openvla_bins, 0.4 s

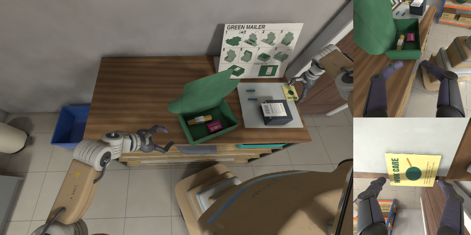R 703 -153 940, 10 42 90, -2 -90 43, 117, tips 0 -67 146, 0 66 147. L -35 82 658, 72 -2 70, 40 83 -38, 40, tips 0 29 146, 0 -28 147. Base. Camera 810, 0 -42 -91

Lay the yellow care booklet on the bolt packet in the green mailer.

128 129 132 128 128 128 236 128 128 128 128 128 128 128 128 128 128 128 128 82 128 128 128 128 128 128 128 128 128
